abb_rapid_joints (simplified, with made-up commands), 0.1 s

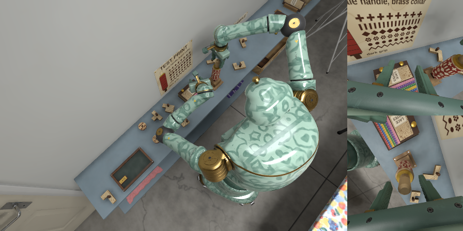R joints 136 27 -129 92 147 -83 166, 528 -170 224, 0 1 -100, 100 -7 0, 60. L joints 70 19 -68 119 57 -109 -85, 527 -13 190, 73 -28 -62, -36 -93 0, 46. Torso joints 280. Base. Camera 29 382 1182, 36 -15 -92, -57 -82 -9
T_ROB_R: MoveAbsJ [135.7,26.9,-129.5,92.4,147.0,-83.3,166.1], v10, fine, tool0;
T_ROB_R: g_MoveTo 59.5;
T_ROB_L: MoveAbsJ [70.1,18.6,-67.9,119.2,56.9,-108.7,-85.4], v10, fine, tool0;
T_ROB_L: g_MoveTo 46.4;
Set_torso [280.3];
Set_base [0.0,0.0,0.0];

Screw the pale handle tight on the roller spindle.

T_ROB_R: MoveAbsJ [138.1,27.1,-129.1,92.3,149.7,-85.8,166.6], v100, fine, tool0;
T_ROB_L: MoveAbsJ [70.1,18.6,-67.9,119.2,56.9,-108.8,-85.3], v10, fine, tool0;
Set_base [-0.1,-0.1,0.0];
